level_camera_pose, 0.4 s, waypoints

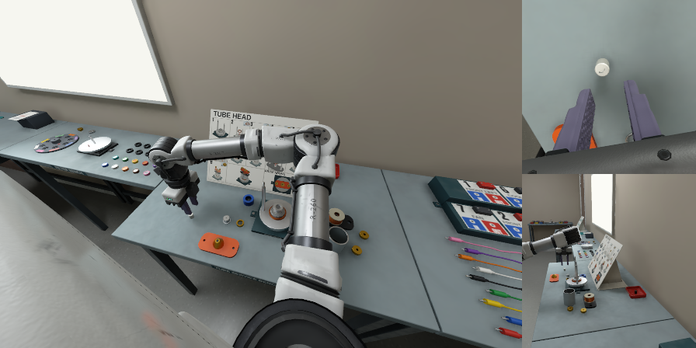R -237 484 361, 1 100 0, 25 0 97, 30. Base. Camera 545, 0 68 74, 100 0 0
R441621340501600500525500597030 B500500500

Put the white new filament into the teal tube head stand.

R437625340501600500525500597030
